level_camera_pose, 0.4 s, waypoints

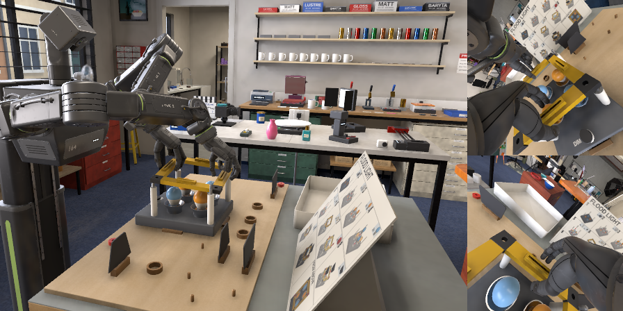R -22 320 983, -5 99 10, 98 6 -19, 42, tips 12 12 105, 20 66 106, 6 67 105, -8 34 55, -18 33 50. L -188 307 1016, -4 99 11, -98 -6 19, 42, tips 12 -12 104, 20 -66 106, 6 -67 105, -9 -34 55, -18 -33 50. Base. Camera 476, 1 26 97, 100 -3 0
R494580496495599510598506481042t500500500i500500500m500500500r500500500l500500500 L453577504496599511402494519042t500500500i500500500m500500500r500500500l500500500 B500500500

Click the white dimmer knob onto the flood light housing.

R494582496495599510598507481042r500500501 L453578504496599511402494519042
